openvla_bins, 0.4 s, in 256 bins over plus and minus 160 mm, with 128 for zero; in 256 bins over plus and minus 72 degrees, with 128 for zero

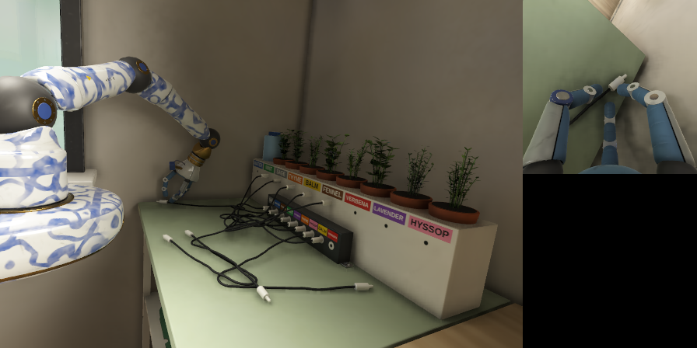R -324 81 1083, -57 82 11, -41 -40 82, 26, tips 0 -21 147, 18 11 147, -18 10 147. Base. Camera 321, 8 -98 -17

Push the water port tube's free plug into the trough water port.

124 137 129 128 128 128 47 128 128 128 128 128 128 128 128 128 128 128 128
